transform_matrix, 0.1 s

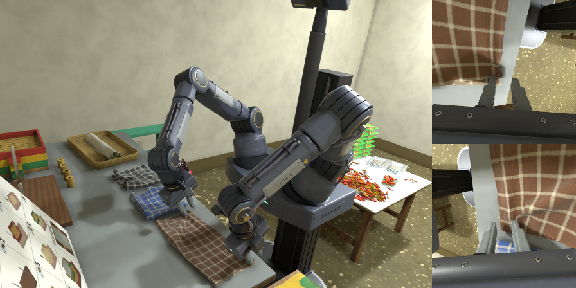R 453 -18 807, -42 -3 -91, 90 9 -42, 24. L 412 251 806, -42 -4 -91, -90 -8 42, 24. Base. Camera 904 676 1390, -57 -72 -39, -80 59 7
right matrix: -0.092 0.902 -0.421 0.453 0.996 0.085 -0.034 -0.018 0.005 -0.422 -0.906 0.807; gripper: 0.024
left matrix: 0.094 -0.902 -0.422 0.412 -0.996 -0.084 -0.041 0.251 0.001 0.424 -0.906 0.806; gripper: 0.024
base: 0.000 0.000 0.000

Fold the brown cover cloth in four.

right matrix: -0.092 0.916 -0.390 0.452 0.996 0.084 -0.036 -0.016 0.000 -0.392 -0.920 0.821; gripper: 0.034
left matrix: 0.133 -0.908 -0.398 0.409 -0.991 -0.120 -0.057 0.253 0.004 0.402 -0.916 0.821; gripper: 0.045
